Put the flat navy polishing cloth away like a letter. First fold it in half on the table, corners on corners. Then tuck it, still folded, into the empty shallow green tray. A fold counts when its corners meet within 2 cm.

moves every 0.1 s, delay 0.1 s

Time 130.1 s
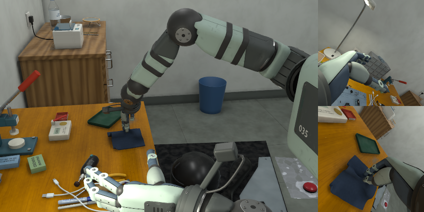C526 R472645503500600500482500598002t512529606i520542606m506544606r492535551e517544452 L484573351456497590590497544080t513510603i518411604m503411605r489410602e567537283

R500484490498500499500
R500482489498500500500
R500483489497500500500
R500484488497500499500
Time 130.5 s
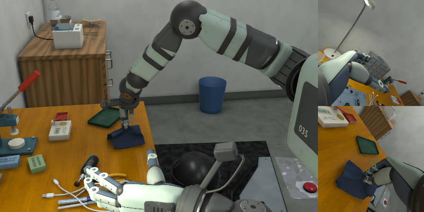C526 R471639499500600497482503598002t512528606i520542606m506544606r492535551e519539451 L484573351456497590590497544080t513510603i518411604m503411605r489410602e567537283

R500486488497500499500
R500488488497500499500
R500490488497500499500
R500492490497500500500
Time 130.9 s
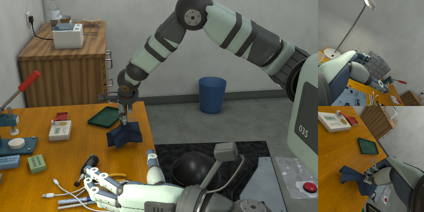C526 R471633494502600493482507598002t512528606i520542606m506544606r492535551e521534449 L484573351456497590590497544080t513510603i518411604m503411605r489410602e567537283

R500495494498500500500
R501497497
hold
hold
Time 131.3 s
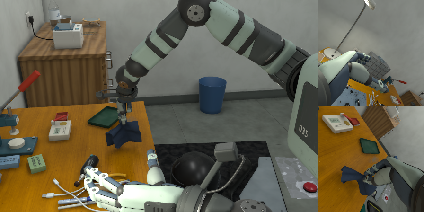C526 R471631491502599490482510598002t512528606i520542606m506544606r492535551e523532449 L484573351456497590590497544080t513510603i518411604m503411605r489410602e567537283

R501500501
hold
hold
hold
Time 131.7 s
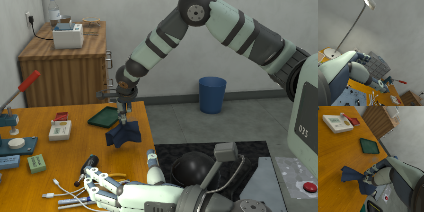C526 R471631491502599490482510598002t512528606i520542606m506544606r492535551e523532449 L484573351456497590590497544080t513510603i518411604m503411605r489410602e567537283

R501500501
hold
hold
hold
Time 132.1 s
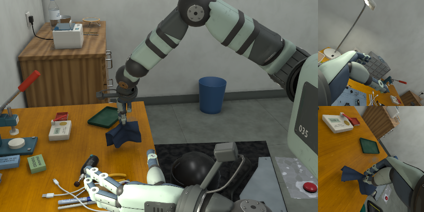C526 R471631491502599490482510598002t512528606i520542606m506544606r492535551e522532449 L484573351456497590590497544080t513510603i518411604m503411605r489410602e567537283

R501499500
R501499499499500500500
R502499496498501500500
R502501493497503500500
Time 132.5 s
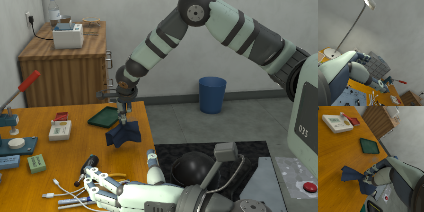C526 R471631491502599490482511598002t512528606i520542606m506544606r492535551e523532449 L484573351456497590590497544080t513510603i518411604m503411605r489410602e567537283

R502503490496504500500
R502507492496503499500
R502510499496502499500
R500511507496501500500
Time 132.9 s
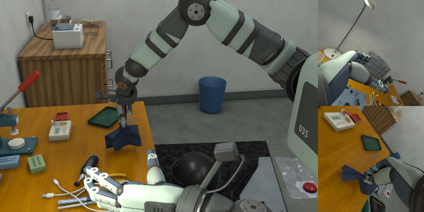C526 R471633487502599485486516598002t512528606i520542606m506544606r492535551e523532450 L484573351456497590590497544080t513510603i518411604m503411605r489410602e567537283

R499510513496500500500
R499509518
R498508519498500500500
R498508519
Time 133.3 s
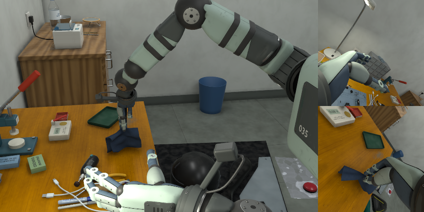C526 R471638492503598480487521597002t512528606i520542605m506544606r492535551e521535455 L484573351456497590590497544080t513510603i518411604m503411605r489410602e567537283

R499508518499500500500
R499509517
R499510517
R499510517
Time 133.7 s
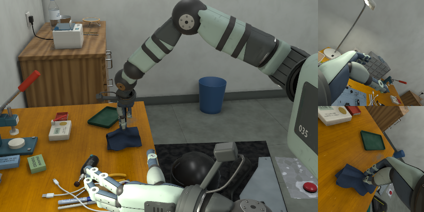C526 R470642499503597478487522597002t512528606i520542605m506543606r492535551e520540461 L484573351456497590590497544080t513510603i518411604m503411605r489410602e567537283

R498510517
R498510515
R499509513
R500508512
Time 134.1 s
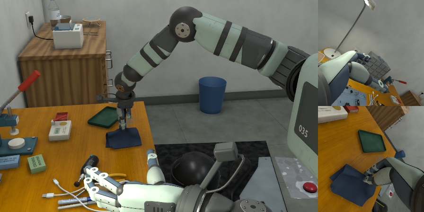C526 R469646506503597478487522597002t512528606i520542605m506543606r492535551e518546465 L484573351456497590590497544080t513510603i518411604m503411605r489410602e567537283

R500507511
R500506509
R500506509
R500505508
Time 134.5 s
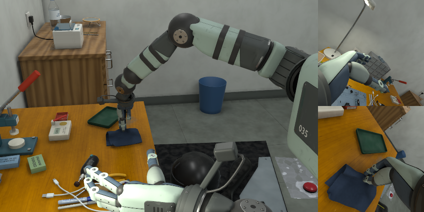C526 R468650511503597478487522597002t512528606i520542605m506543606r492535551e518550468 L484573351456497590590497544080t513510603i518411604m503411605r489410602e567537283

R500504505
R500502502
hold
R501499500
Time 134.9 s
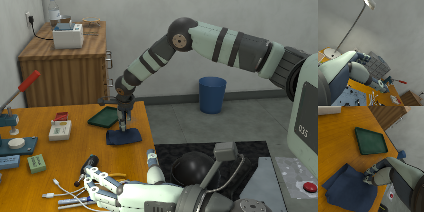C526 R468652514503597478487522597002t512528606i520542605m506543606r492535551e518553469 L484573351456497590590497544080t513510603i518411604m503411605r489410602e567537283

hold
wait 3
R501498499
hold
hold
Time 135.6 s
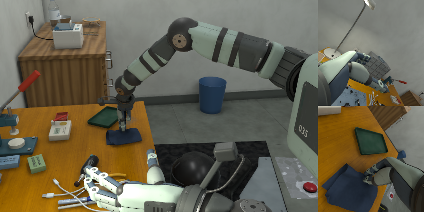C526 R468652514503597478487522597002t512528606i520542605m506543606r492535551e518553469 L484573351456497590590497544080t513510603i518411604m503411605r489410602e567537283

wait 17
R502495497
R502491495
R502485491499500500500
R503481488
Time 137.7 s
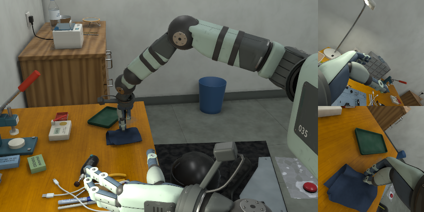C526 R468650513503597478487522597002t512528606i520542605m506543606r492535551e518551469 L484573351456497590590497544080t513510603i518411604m503411605r489410602e567537283

R504479485498500500500
R506480483
R507480481498500499500
R508481480497500499500e506481488
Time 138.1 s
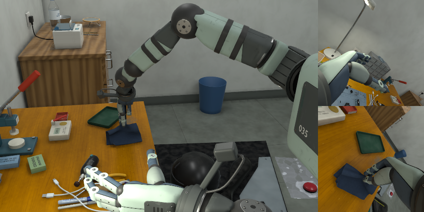C526 R469642506503597475487525596002t512528606i520542605m506543606r492535551e520542466 L484573351456497590590497544080t513510603i518411604m503411605r489410602e567537283

R509482479497500499500
R509482479497500499500
R508484479497500500500
R509487479497500500500
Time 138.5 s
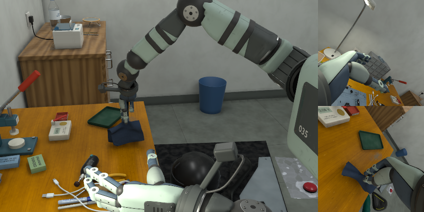C526 R472634497504596472488529595002t512528606i520542605m506543606r492535551e523533461 L484573351456497590590497544080t513510603i518411604m503411605r489410602e567537283

R510492478497500500500
R510497478497500499500
R509501480
R507503484498500500500
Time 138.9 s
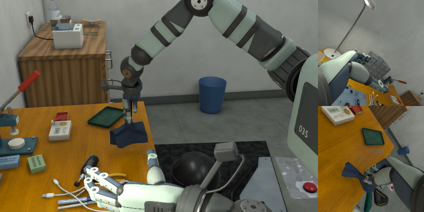C526 R476631488504595468488533594002t512528606i520542605m506543606r492535551e527527459 L484573351456497590590497544080t513510603i518411604m503411605r489410602e567537283

R504506490
R501509496
R497508500
R494505500
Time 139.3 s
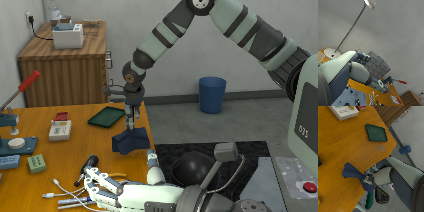C526 R477633483504594466488534593002t512528606i520542605m506543606r492535551e526528457 L484573351456497590590497544080t513510603i518411604m503411605r489410602e567537283

R493502500
R492500500
R491499499
R491500499
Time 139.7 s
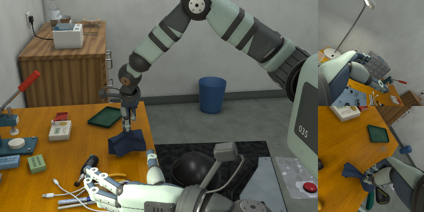C526 R474635483504594466488534593002t512528606i520542605m506543606r492535551e525530457 L484573351456497590590497544080t513510603i518411604m503411605r489410602e567537283

R493500500
R496499500
R498499500
hold
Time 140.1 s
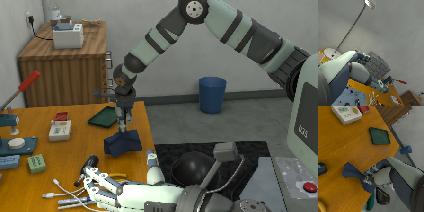C526 R471635483504594466488534593002t512528606i520542605m506543606r492535551e523532457 L484573351456497590590497544080t513510603i518411604m503411605r489410602e567537283

hold
hold
hold
hold
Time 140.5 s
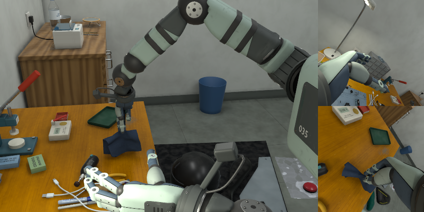C526 R470635483504594466488534593002t512528606i520542605m506543606r492535551e523532457 L484573351456497590590497544080t513510603i518411604m503411605r489410602e567537283

hold
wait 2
R501501502499500502500
R501502503497500504500
R502503505495500505500
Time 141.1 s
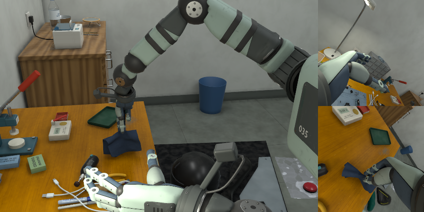C526 R470635483502594465487535593002t512528606i520542605m506543606r492535551e523532458 L484573351456497590590497544080t513510603i518411604m503411605r489410602e567537283

R501504506494501506500
R498503505495506506500
R496502502496511504500
R495500500498513503500
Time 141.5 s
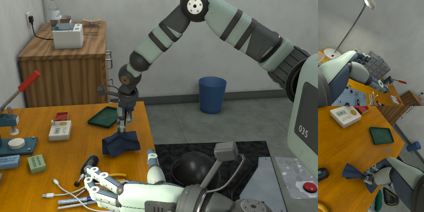C526 R469637485493591458490541591002t512528606i520542605m506543606r492535551e525532464 L485573351456497590590497544080t513510603i518411604m503411605r489410602e567537283

R495500499498513502500
R496499500498512502500
R498500500499509501500
R499500500
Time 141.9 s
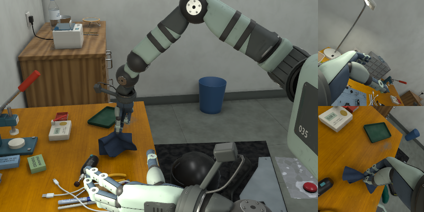C526 R467637485482589458505543590002t512528606i520542605m506543606r492535551e525534466 L484573351456497590590497544080t513510603i518411604m503411605r489410602e567537283

R500499500500501500500
hold
hold
hold
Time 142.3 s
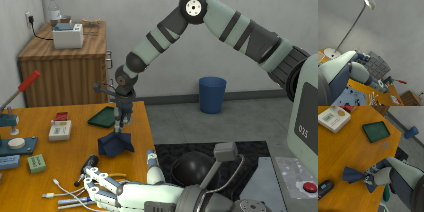C526 R466637485482589458507543590002t512528606i520542605m506543606r492535551e524534466 L484573351456497590590497544080t513510603i518411604m503411605r489410602e567537283

hold
hold
hold
hold
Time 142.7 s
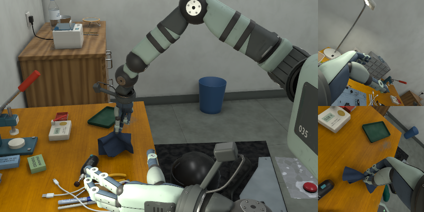C526 R466637485482589458507543590002t512528606i520542605m506543606r492535551e524534466 L484573351456497590590497544080t513510603i518411604m503411605r489410602e567537283

R502498499502498499500
R502496497505496498500
R503493495508494496500
R505491494511492495500
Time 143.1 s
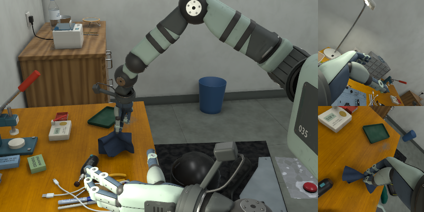C526 R467636484485591462504539592002t512528606i520542605m506543606r492535551e524533464 L484573351456497590590497544080t513510603i518411604m503411605r489410602e567537283

R505490493513490494500
R505490492513490494500
R505493492513490495500
R504496494512490496500
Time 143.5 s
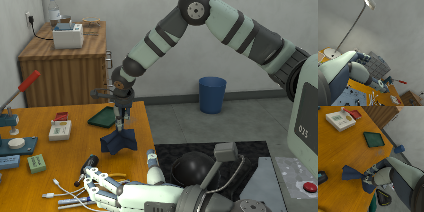C526 R469633482498598478493521597002t512528606i520542605m506543606r492535551e523532452 L484573351456497590590497544080t513510603i518411604m503411605r489410602e567537283

R503502496508492498500
R501506500504495500500
R500509506500498500500
R499510511498499500500m499496498
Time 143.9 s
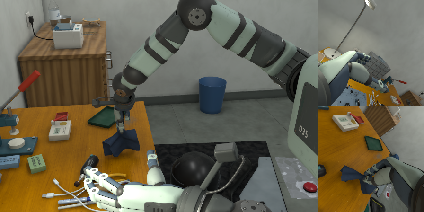C526 R470634481502599489484512598002t512529606i520542605m506544606r492535551e522533444 L484573351456497590590497544080t513510603i518411604m503411605r489410602e567537283

R499509515497500500500
R499507518497500500500
R499507519496500499500
R498507518
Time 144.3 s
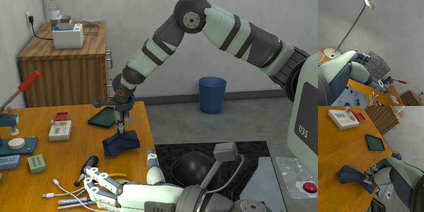C526 R469638487503599484483516597001t512529606i520542605m505544606r492535551e520536449 L484573351456497590590497544080t513510603i518411604m503411605r489410602e567537283

R499508518497500500500
R499509517
R498510516498500500500
R499510515
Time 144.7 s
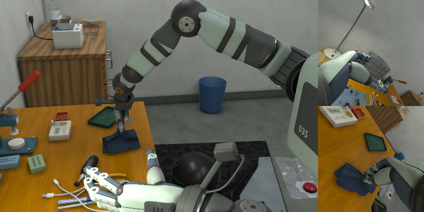C526 R468642495503598480484520597001t512529606i520542605m505543606r492535551e519540456 L484573351456497590590497544080t513510603i518411604m503411605r489410602e567537283

R499510516499500500500
R499510515499500500500
R499509513499500500500
R500508512
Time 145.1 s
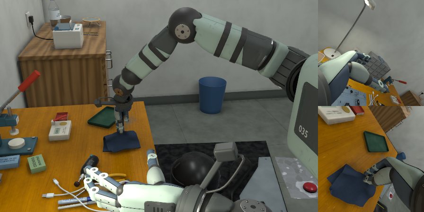C526 R467647501504598479484522596001t512529606i520542605m505543606r492535551e518545461 L484573351456497590590497544080t513510603i518411604m503411605r489410602e567537283

R500506510
R500506509
R499506509
R500506508
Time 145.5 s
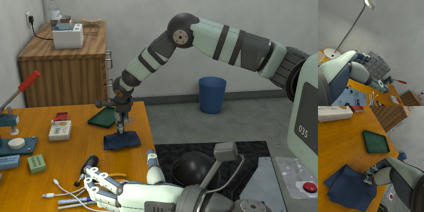C526 R466650506504598478484522596001t512529606i520542605m505543606r492535551e517549464 L484573351456497590590497544080t513510603i518411604m503411605r489410602e567537283

R500504506
R500503504
R500501502
hold
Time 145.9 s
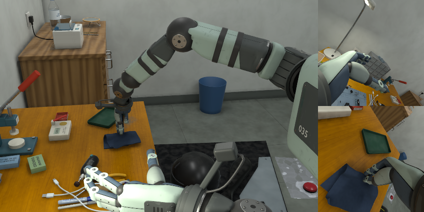C526 R466652508504598478484522596001t512529606i520542605m505543606r492535551e517552466 L484573351456497590590497544080t513510603i518411604m503411605r489410602e567537283

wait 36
Rt501508498i500497499m500497499
Rt501502498i501504500m500504499r500499502
Rt501494499i501514502m500512500r500499503
Rt500491499i500517500m500516499r500499504
Rt500490500i500516500
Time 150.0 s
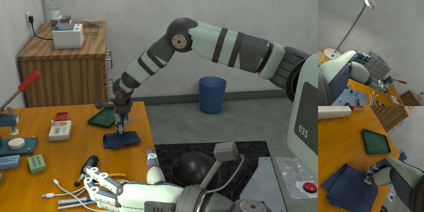C526 R466652508504598478484522596005t513529605i521545606m505547605r492534553e517553466 L484573351456497590590497544080t513510603i518411604m503411605r489410602e567537283

Ri499508499
Ri499503499
hold
hold
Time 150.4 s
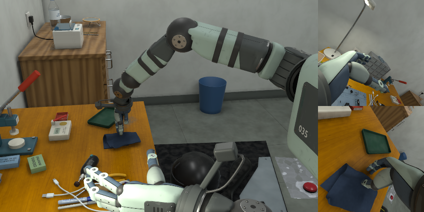C526 R466652508504598478484522596028t512519605i520560605m505560605r492534556e517553466 L484573351456497590590497544080t513510603i518411604m503411605r489410602e567537283

hold
R501498500
R501497500
R501494500
R501489500501500500500
R500485498504501501500
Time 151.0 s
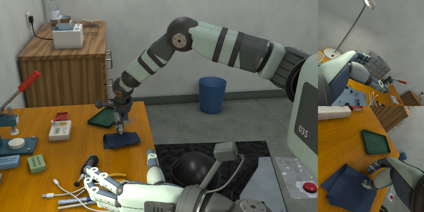C526 R466651508504598478484522596028t512519605i520560605m505560605r492534556e517552466 L484573351456497590590497544080t513510603i518411604m503411605r489410602e567537283

R499482495507502502500
R499483493507502501500
R499487494506502501500
R500491496504501501500
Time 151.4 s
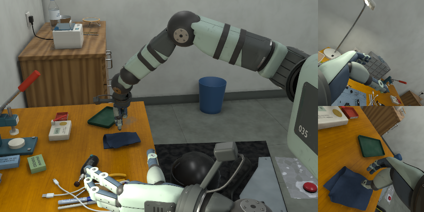C526 R465644507502599486485514598028t512519605i520560605m505560605r492534556e517547461 L484573351456497590590497544080t513510603i518411604m503411605r489410602e567537283

hold
hold
hold
hold
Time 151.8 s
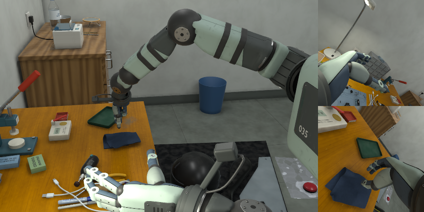C526 R465642506501599490486511598028t512519605i520560605m505560605r492534556e517546458 L484573351456497590590497544080t513510603i518411604m503411605r489410602e567537283

hold
Rt500495501i499507502m500494497
Rt500485501i497517502m499482485
Rt500476500i496524500m499479471
Rt500475498i495522497m500484465
Ri495514496m501493475
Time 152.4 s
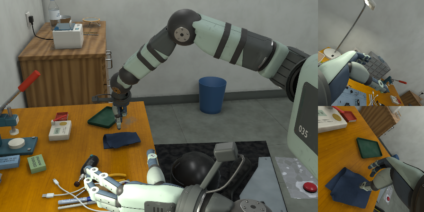C526 R465642506501599489486511598040t512506606i518575607m504543591r492534556e517546458 L484573351456497590590497544080t513510603i518411604m503411605r489410602e567537283

Rm501498486
Ri498502499m501499493
hold
Rm500500498
